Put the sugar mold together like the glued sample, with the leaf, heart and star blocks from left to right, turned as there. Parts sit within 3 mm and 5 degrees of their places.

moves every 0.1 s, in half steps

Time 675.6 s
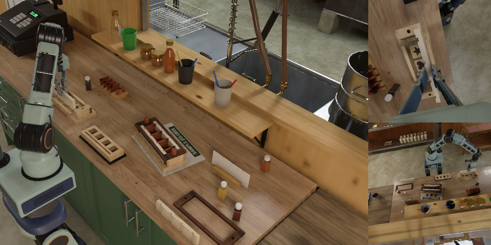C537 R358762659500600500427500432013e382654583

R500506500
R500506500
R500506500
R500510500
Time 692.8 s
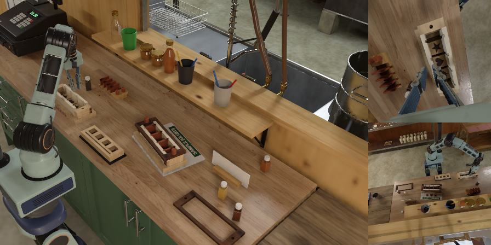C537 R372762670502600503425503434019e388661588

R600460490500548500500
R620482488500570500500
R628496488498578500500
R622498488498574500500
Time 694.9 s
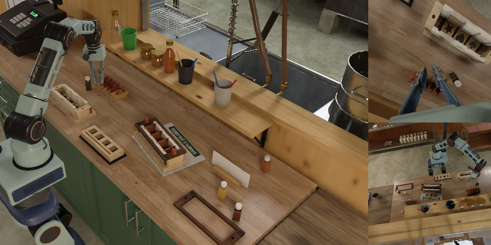C537 R398756681503600501400503504019e385658598

B500537500
B500537500
B500537500
B500537500
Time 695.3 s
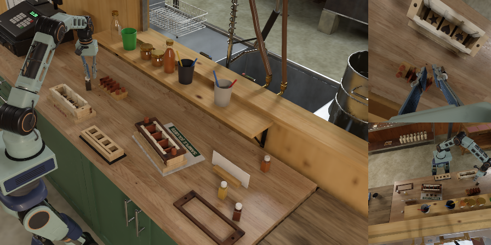C537 R387756693503600501400503504019e374658609

B500536500
B500534500
B500532500
B500529500
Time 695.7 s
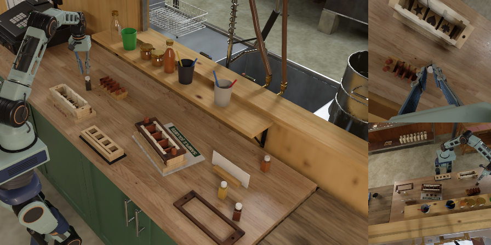C537 R377756703503600501400503504019e364658620

B500526500
B500522500
B500518500
B500513500
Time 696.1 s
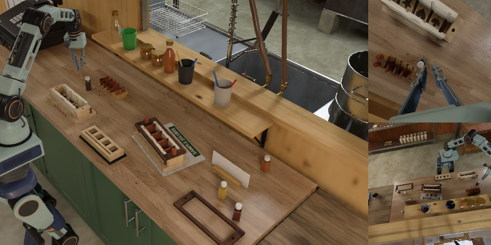C537 R370756711503600501400503504019e357658627

B500509500
hold
hold
hold
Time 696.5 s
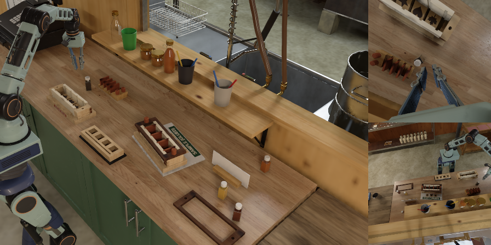C537 R368756712503600501400503504019e355658629

hold
hold
R536500496500516500500
R576500492500536500500
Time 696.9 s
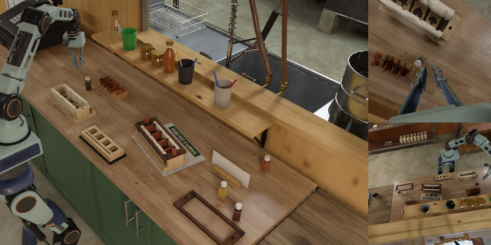C537 R369756712503600501400503505019e356659629

R606502488500556502500
R618502486500568504500
R622506486500572502500
R616512488502568502500
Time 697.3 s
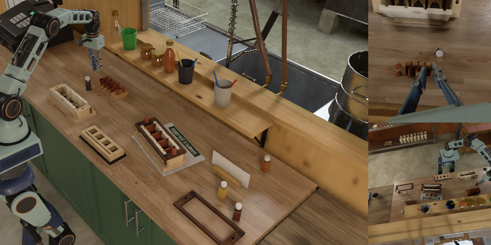C537 R395757709501600499415501553019e365664630

R594522490502550500500
R568530492500528500500
R538532496500512500500
R514528498
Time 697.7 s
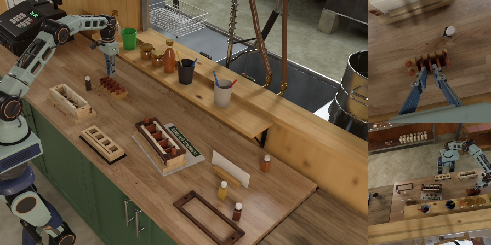C537 R411763708499600499432500573019e372672632

R502516500
R500510500
hold
R500502500
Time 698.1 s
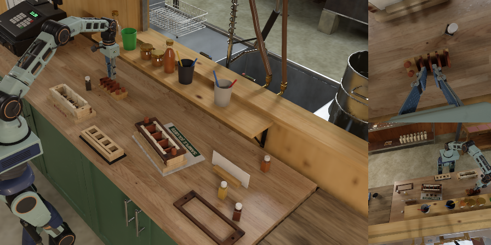C537 R411765708500600500432500573019e372673632

hold
hold
R496508500
R494516502500502500500
R494524502
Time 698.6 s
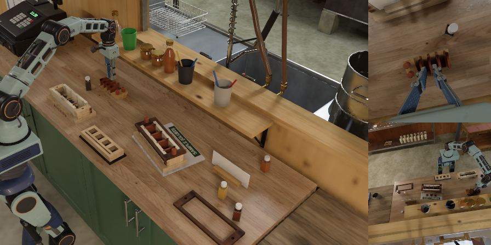C537 R411767708500600500432500573019e372673632

R496528502
R498536500
R500538500
R500530500
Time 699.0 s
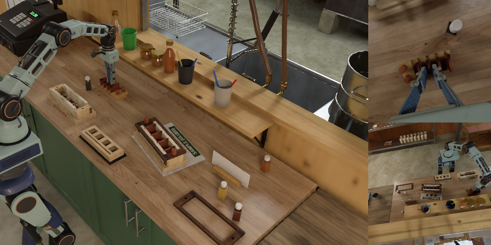C537 R410774708500600500432500574019e373676634

R500518500
hold
hold
R500500500500500500481
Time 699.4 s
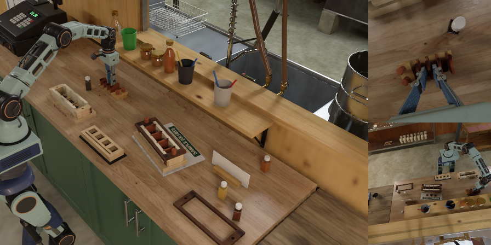C537 R410776708500600500432500574019e373677634

hold
hold
hold
hold
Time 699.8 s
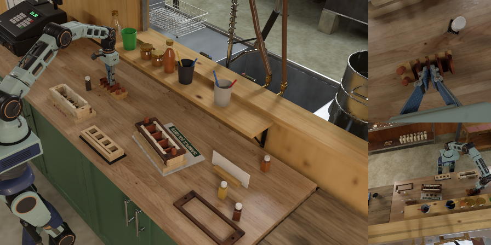C537 R410776708500600500432500574007e373677634

hold
R500472500
R498440500
R490406496
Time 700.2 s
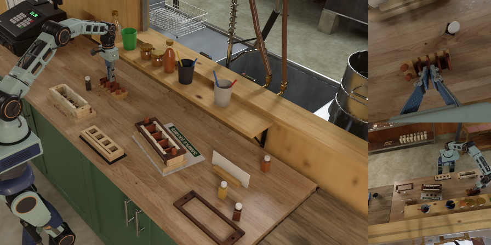C537 R410768708500600500432500574007e372674633

R476390490
R446400478
R416428464
R394460454
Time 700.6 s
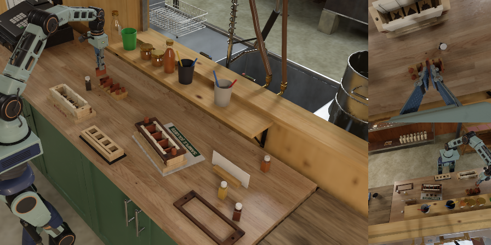C537 R396749702500600501432500574007e364658625

R384484448498498500500
R378498446
R376500446
R380504448
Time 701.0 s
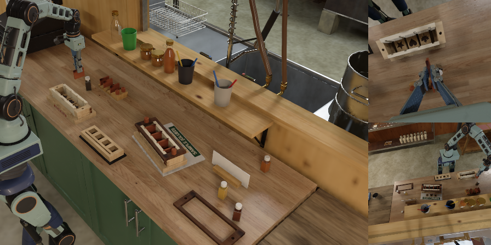C537 R370748690501600501432500573007e351644614

R382508448
R400516456
R424524468
R456530482
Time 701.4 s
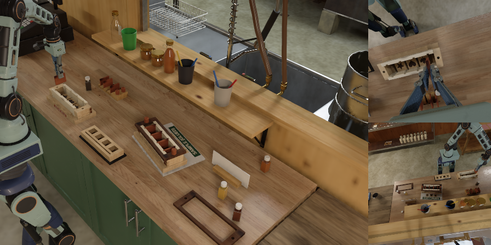C537 R350752682500600500432500573007e342638606

R480526492
R494518496
R498512500500498500500
R500508500
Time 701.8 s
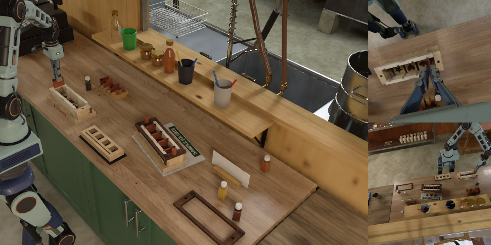C537 R349756681500600500431500573007e342638608

R500506500
hold
R502502500
hold
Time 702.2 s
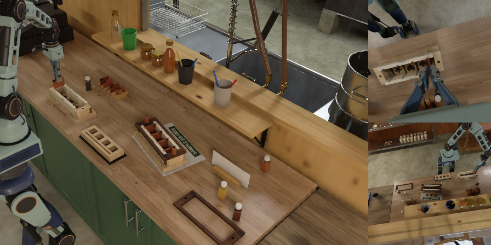C537 R349757681500600500431500573007e342639608

hold
hold
R502502500
R504504500
R504504500
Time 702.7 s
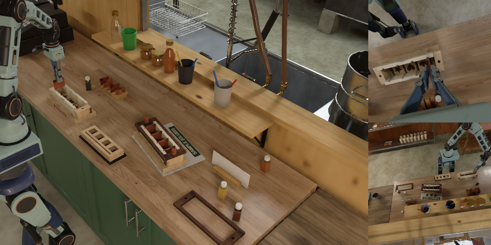C537 R349757681500600500431500573007e342639608

R502506500
R502506500
R502506500
R500506500
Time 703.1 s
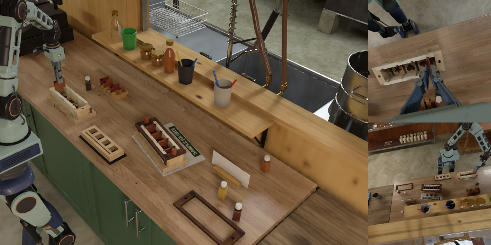C537 R350759681500600500431500573007e342639609

R500508500
R500510500
R500512500
R500510500
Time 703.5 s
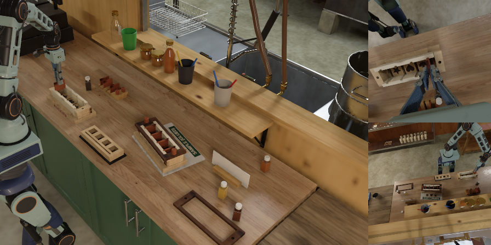C537 R350761681500600500431500573007e343640610

R500504500
hold
hold
R500514500
R500528500
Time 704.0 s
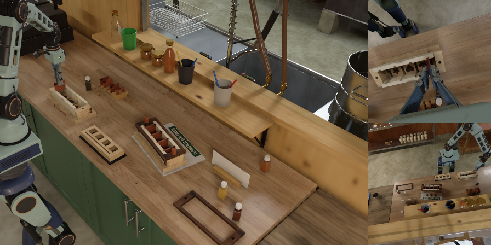C537 R350762681500600500431500573007e343640611

R500532500
R500528500
R498522498
R498516500
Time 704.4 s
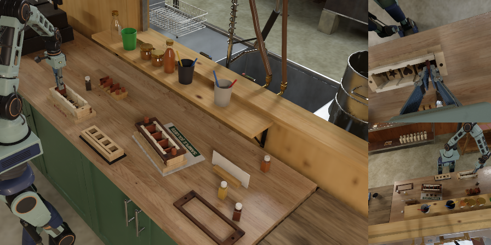C537 R350769681500600499431501573007e343642614

R500514500
R500514500
R500510500
R500506500
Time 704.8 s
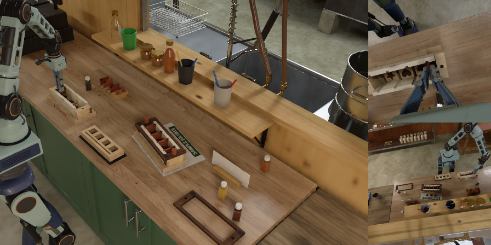C537 R350771681500600500431501573007e344643615

R500504500
hold
hold
R500504500502500500510
R500504500502500500509
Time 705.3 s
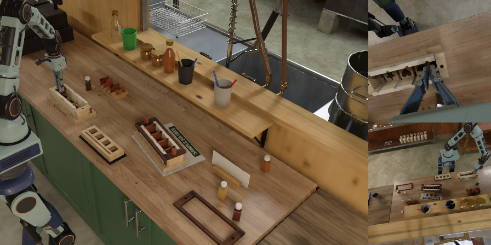C537 R350771681500600500431500573008e344643615

R500504500500500500500
hold
hold
hold
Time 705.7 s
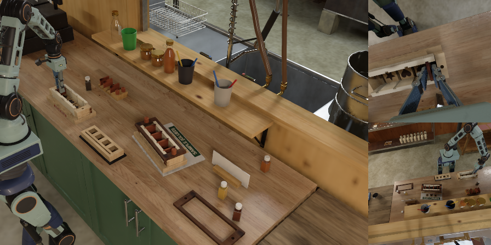C537 R350772681500600500431500573016e344644615

R502468502
R508438504500500500503
R532432510
R562444518
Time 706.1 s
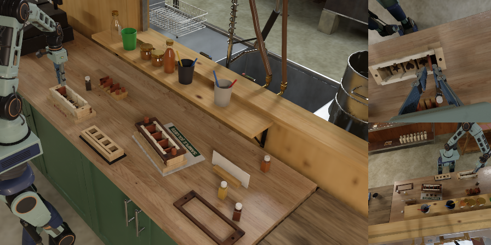C537 R354760682500600500431500573019e344641611

R592464530
R610482536
R618496538500502500500
R618500538
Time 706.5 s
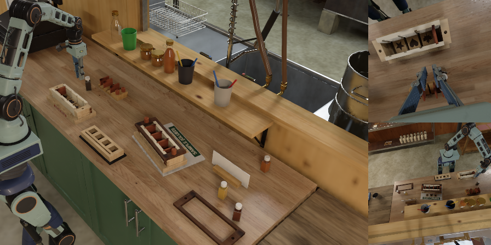C537 R378756690500600500432500573019e353645615

R618502538
R616502536
R616508536
R612514536
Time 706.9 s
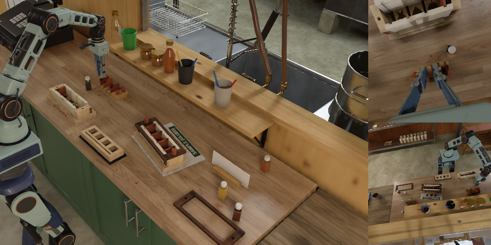C537 R403757698499600500432500573019e365657623

R592524528
R564530520
R534530512
R514524506
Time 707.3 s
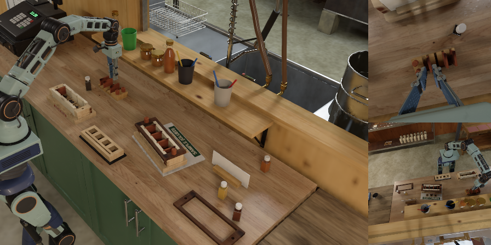C537 R415764702499600500432500573019e374669629

R504516502
R500508500
R498506500
hold
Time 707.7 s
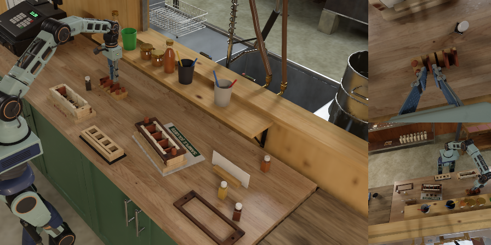C537 R416765702500600500432500573019e374669629

R500502500
hold
hold
hold
R502520500500502500500
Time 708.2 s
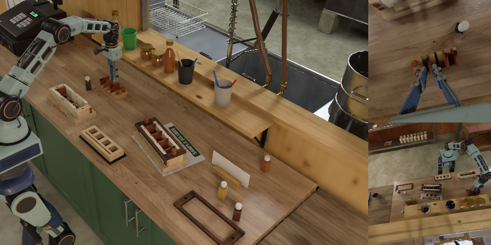C537 R416766702500600500432500573019e374669629

R502540500
R500548500
R500540500
R500528500
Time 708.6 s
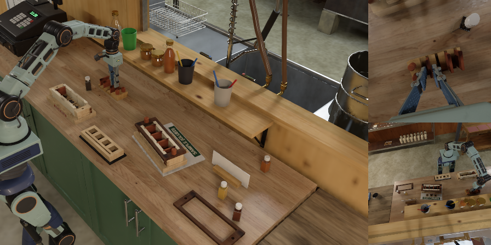C537 R416775702500600500432500574019e375673631

R500518500
R500508500
hold
hold
R500498500500500500481
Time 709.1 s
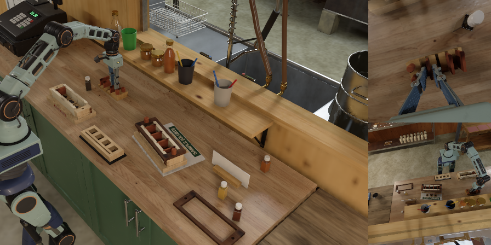C537 R416777702500600500432500574019e375674631

hold
R500500500
hold
hold
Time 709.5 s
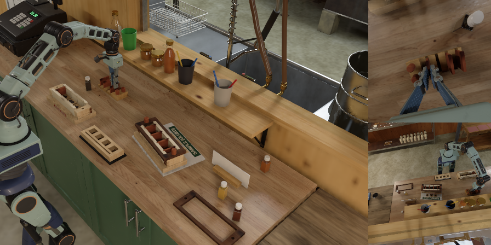C537 R416777702500600500432500574007e375674631

hold
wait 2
R500474500
R500444500
R492408496
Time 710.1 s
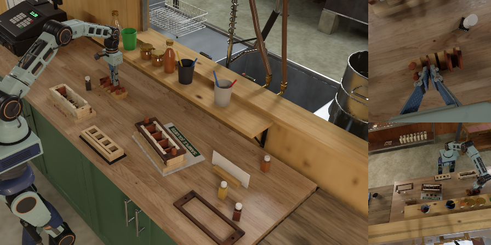C537 R416771702500600500432500574007e374671630

R480392488
R452398474
R424426458
R404458446
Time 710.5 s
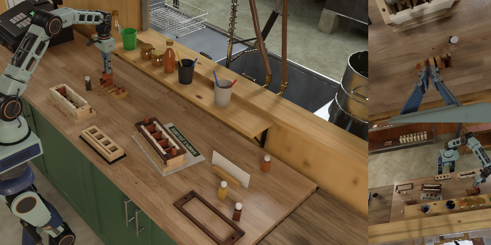C537 R406751697501600501432500574007e366656621

R390482438
R386496436498498502500
R384500436
R384504436498498502500
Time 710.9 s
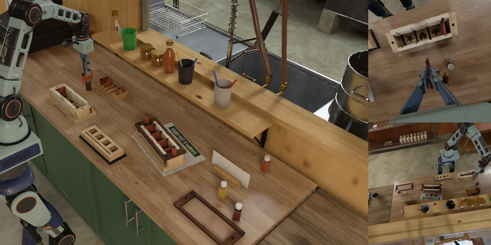C537 R382748683500600501432500573007e353641608

R388508438
R406516448
R430524460
R460528478
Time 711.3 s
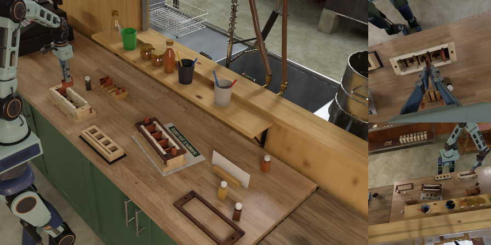C537 R362752672500600501431500573007e344635599

R482526490498498500500
R494520498
R500512500
R500508500
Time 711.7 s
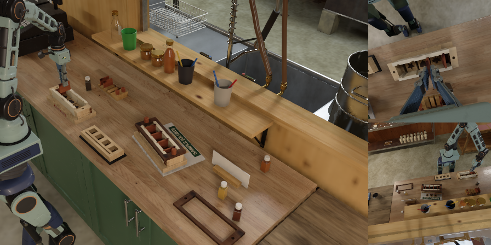C537 R359756670500600500431501572007e344635600

hold
R500504500
hold
hold
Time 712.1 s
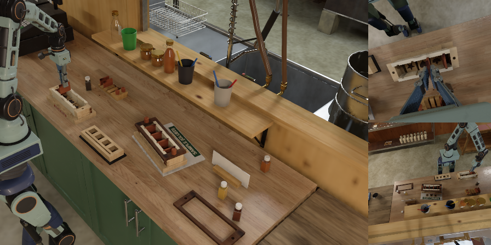C537 R359757670500600500431501572007e344635601

hold
R502504500
R504508500
R502508500
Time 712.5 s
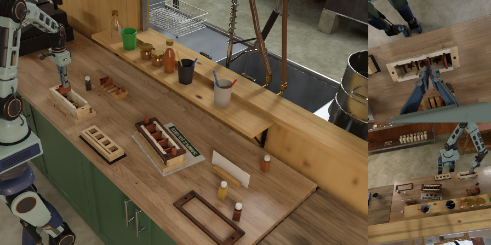C537 R360758670500600500431501572007e345636601

R500506500
R500506500
R500508500
R500512500
